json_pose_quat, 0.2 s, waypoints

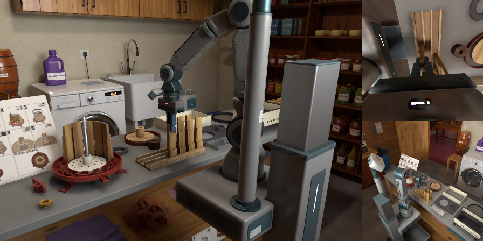R 357 95 903, 0 0 -100, 100 2 0, 9. Base. Camera -539 772 1265, 74 -61 -28, -63 -78 1
{"arm": {"position": [0.357, 0.095, 0.903], "rotation": [0.001, 0.698, 0.716, 0.000], "gripper": 0.009}, "base": [0.000, 0.000, 0.000]}

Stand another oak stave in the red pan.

{"arm": {"position": [0.358, 0.097, 0.916], "rotation": [0.001, 0.701, 0.713, 0.000], "gripper": 0.000}}
